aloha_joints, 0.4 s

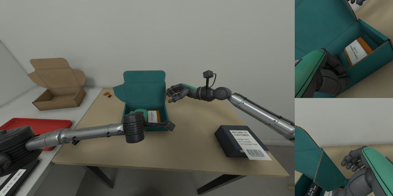R joints 54 59 -46 104 93 -35 44, 576 -116 136, -3 85 -52, 100 3 -1, 55, tips 15 10 125, 21 80 126, 4 80 125, -13 81 121, -28 81 109. L joints 70 34 -78 127 21 -95 81, 454 18 51, 14 0 -99, -99 2 -14, 0, tips 14 -40 123, 17 -52 124, 2 -51 125, -13 -51 121, -29 -52 109. Torso joints 196. Base. Head 0 29. Camera 171 0 453, 77 0 -63, 0 -100 0
[1.220, 0.590, -1.360, 2.217, 0.368, -1.663, 1.412, 0.00, 0.014, -0.040, 0.123, 0.017, -0.052, 0.124, 0.002, -0.051, 0.125, -0.013, -0.051, 0.121, -0.029, -0.052, 0.109, 0.941, 1.022, -0.811, 1.818, 1.615, -0.608, 0.760, 0.57, 0.015, 0.010, 0.125, 0.021, 0.080, 0.126, 0.004, 0.080, 0.125, -0.013, 0.081, 0.121, -0.028, 0.081, 0.109, 0.196, 0.000, 0.000, 0.000, -0.001, 0.501]

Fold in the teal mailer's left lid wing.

[1.215, 0.587, -1.366, 2.210, 0.359, -1.664, 1.421, 0.00, 0.021, -0.074, 0.105, 0.019, -0.034, 0.117, 0.005, -0.041, 0.120, -0.011, -0.044, 0.119, -0.028, -0.050, 0.108, 0.930, 1.062, -0.763, 1.805, 1.709, -0.645, 0.687, 0.53, 0.015, 0.014, 0.124, 0.021, 0.079, 0.126, 0.004, 0.080, 0.125, -0.013, 0.080, 0.121, -0.028, 0.081, 0.109, 0.196, 0.000, 0.000, 0.000, -0.002, 0.501]
